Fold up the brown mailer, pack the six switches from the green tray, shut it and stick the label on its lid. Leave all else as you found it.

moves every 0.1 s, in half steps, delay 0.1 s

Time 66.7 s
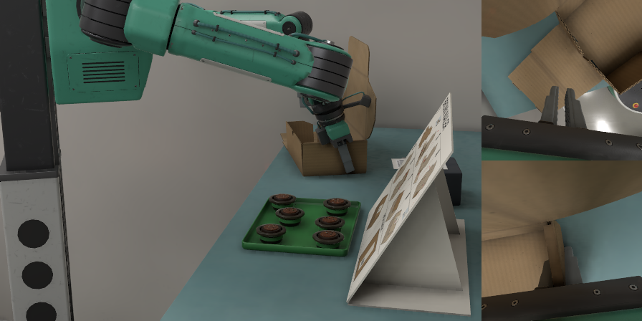C516 R566640714533594504512500401009e538562623 L543617786514599499434508425011e453563831

R505506455500480496500 L447516479497440489495
R504506456500482496500 L447524488495442488500
R504506461500484496500 L449532496493444489500
R502506469502486497500 L452538507493448489500
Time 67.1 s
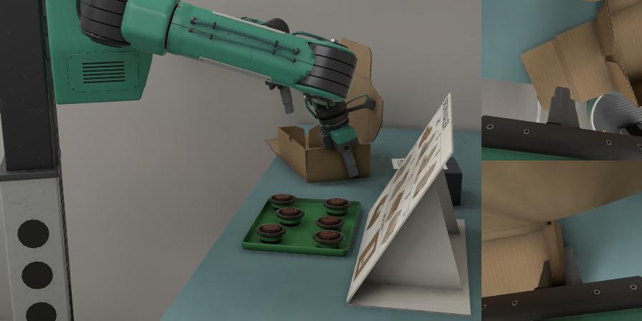C516 R567640705532594508525500403009e539560613 L531621782522597505476510404000e443565833

R502506476502490497500 L460544518493452489500
R501506482500492496500 L469546530493456489500
R503512488 L475546543493458489500
R501522494 L478546550493460489500
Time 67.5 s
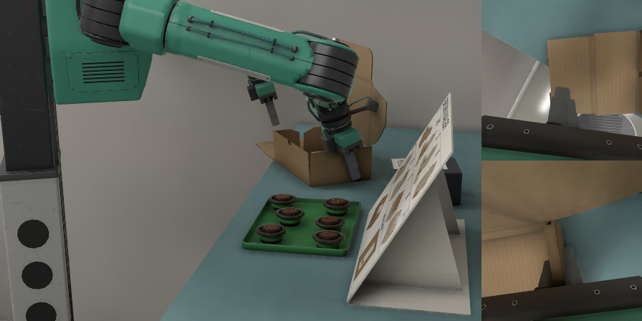C516 R567639700531594510532500405009e539558607 L522631787528596509514505401000e432565836

R501526494 L486536540496472491500
L496518519499488495500
L502504501
hold
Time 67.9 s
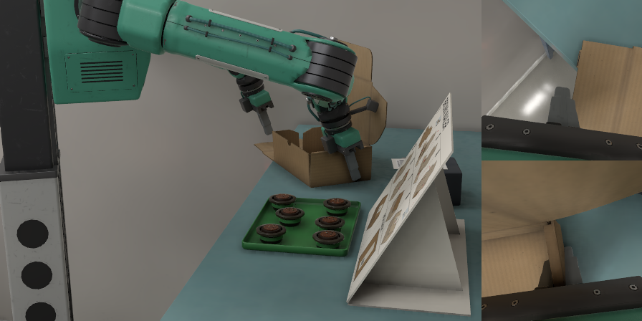C516 R567639700531594510533500405009e539559607 L519638795532594512534500406000e425564837

hold
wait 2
L500496496
hold
hold
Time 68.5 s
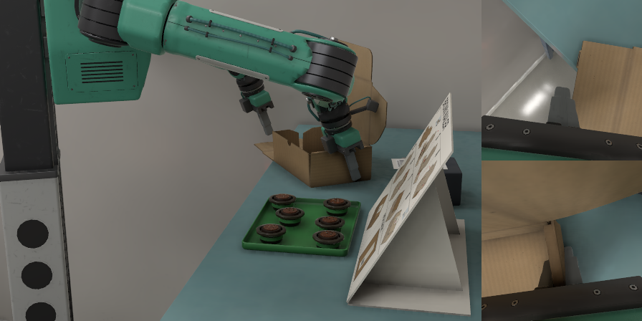C516 R567639700531594510533500405009e539559607 L519638795532594512534500406000e425564837

hold
L511520502488500497500
L519540504474500492500
L512544503470502488500
